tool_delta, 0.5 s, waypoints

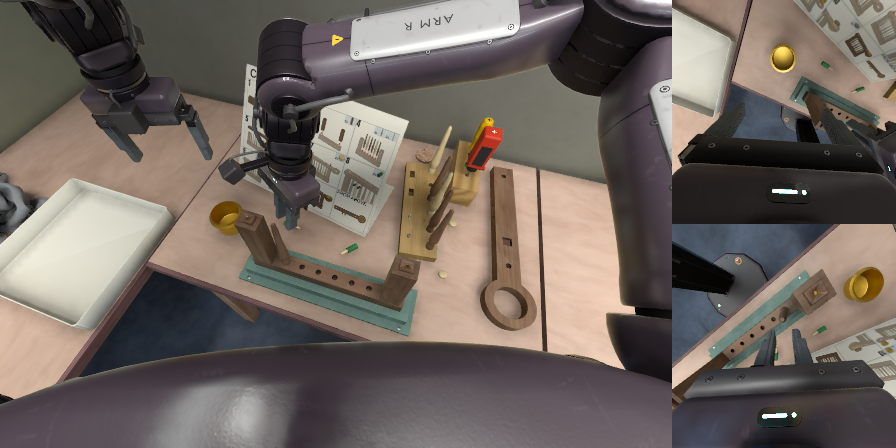R -92 447 282, -16 98 -14, -63 1 78, 23. L -280 350 352, 0 100 0, 100 0 4, 110. Base. Camera 684, 0 86 51, 100 0 0

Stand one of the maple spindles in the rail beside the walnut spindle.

R331478431484507564512 L500501500500500500500 B500500500
